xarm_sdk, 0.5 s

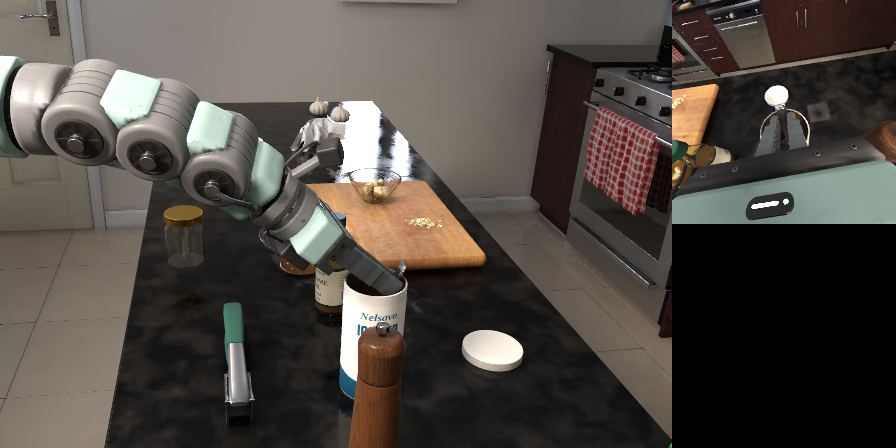R 546 -212 1060, 75 8 -66, 11 -99 1, 14. Base. Camera 344 -897 1454, 18 89 -41, 98 -18 4
arm.set_servo_cartesian([545.8, -212.3, 1060.0, 179.2, -48.8, 7.0])
arm.set_gripper_position(106)
base.move(0.0, 0.0, 0.0)

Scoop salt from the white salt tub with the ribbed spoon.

arm.set_servo_cartesian([573.1, -209.4, 1091.9, 180.2, -36.2, 6.5])
arm.set_gripper_position(0)
